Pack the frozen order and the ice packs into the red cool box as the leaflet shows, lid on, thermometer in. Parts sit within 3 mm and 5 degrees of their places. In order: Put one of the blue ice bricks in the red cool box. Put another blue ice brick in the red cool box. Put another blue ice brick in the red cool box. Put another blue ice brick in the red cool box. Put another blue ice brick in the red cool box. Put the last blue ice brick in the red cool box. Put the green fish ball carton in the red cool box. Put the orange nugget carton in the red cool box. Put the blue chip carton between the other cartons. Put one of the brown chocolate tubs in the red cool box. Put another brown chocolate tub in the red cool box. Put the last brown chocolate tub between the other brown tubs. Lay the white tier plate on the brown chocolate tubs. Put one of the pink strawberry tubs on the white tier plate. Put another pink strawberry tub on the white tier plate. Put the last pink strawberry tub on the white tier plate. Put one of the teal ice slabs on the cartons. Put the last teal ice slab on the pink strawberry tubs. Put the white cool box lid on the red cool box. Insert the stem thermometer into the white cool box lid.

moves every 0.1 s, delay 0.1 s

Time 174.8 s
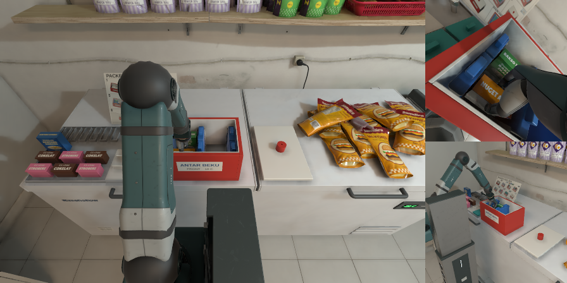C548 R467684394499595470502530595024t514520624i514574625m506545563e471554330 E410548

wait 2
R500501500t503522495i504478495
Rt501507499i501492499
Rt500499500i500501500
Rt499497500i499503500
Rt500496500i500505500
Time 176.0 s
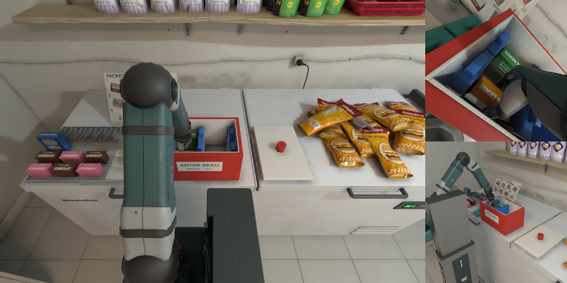C548 R467685394499595470502530595036t514511624i515581625m506543570e471555331 E410548

R500484500t501500500
R500473501t501501500
R500463502m500500501
R500454503t500502500
R500452504
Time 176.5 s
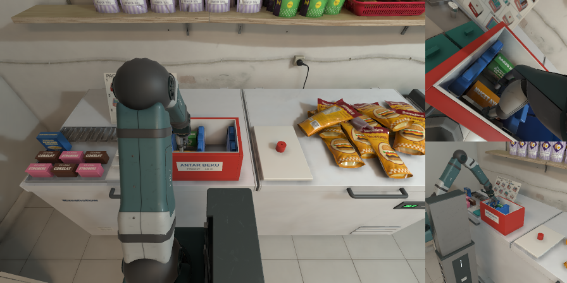C548 R467674394499595470502530595036t516512624i515581625m506544574e471549324 E410548

R497459508501500500500
R493471514503500501500
R485484523505500501500
R479493532508500502500
R474497538511500503500
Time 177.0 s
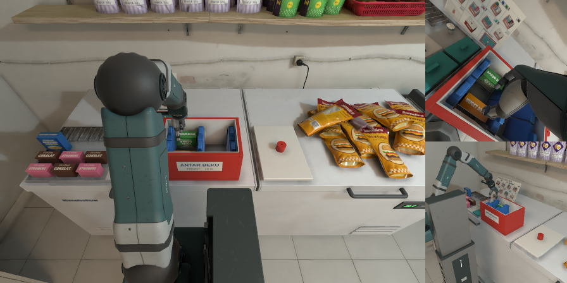C548 R464655401498597475502526597034t516513624i515581625m506544574e469544316 E410548

R472497541512500503500
R472497540512500504500
R474497537512500504500
R480498529510500503500
R486499519507500502500
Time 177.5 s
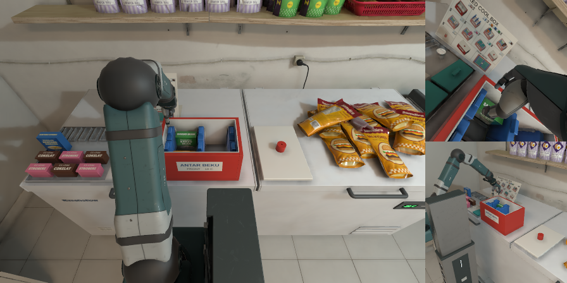C548 R450654422492600494501506600034t516513624i515581625m506544574e465550324 E410548

R493500510
hold
R499500500
hold
hold
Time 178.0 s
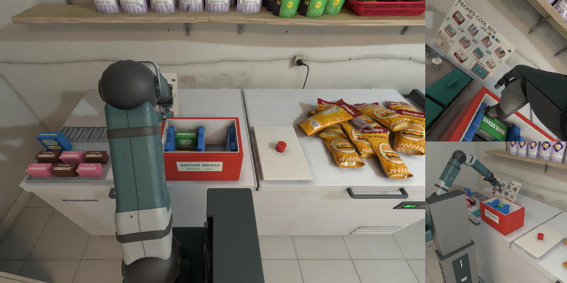C548 R447654428490600500501500600034t516513624i515581625m506544574e464552327 E410548

hold
B502500500
B507500500
B514500500
B521500500
